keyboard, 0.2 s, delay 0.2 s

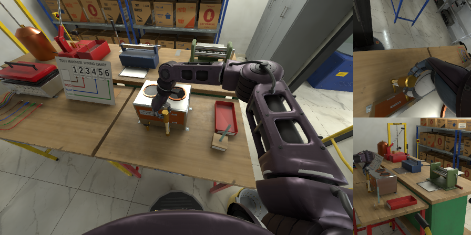R -54 423 353, 27 95 14, -86 30 -41, 28, tips 13 19 104, 20 59 105, 5 60 105, -9 36 47, -18 35 43. Base. Camera 650, 0 79 61, 100 0 0

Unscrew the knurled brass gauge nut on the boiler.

> d1 r1 w1 q26 x15
